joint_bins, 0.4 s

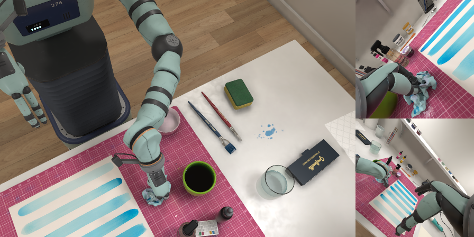R joints 134 66 -69 106 129 -117 109, 527 -115 1091, 0 0 -100, 100 0 0, 81, tips 13 -10 103, 18 89 104, 3 90 105. L joints 92 26 -57 58 66 -82 76, 741 43 767, 0 0 -100, -100 0 0, 0, tips 13 -31 106, 19 -43 106, 4 -41 106. Torso joints 102. Camera 899 -40 1579, -36 28 -89, 52 85 5

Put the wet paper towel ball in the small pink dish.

128 128 128 128 128 128 128 255 128 128 128 128 128 128 128 128 128 128 128 128 128 128 128 128 2 128 126 127 128 128 128 128 128 127 128
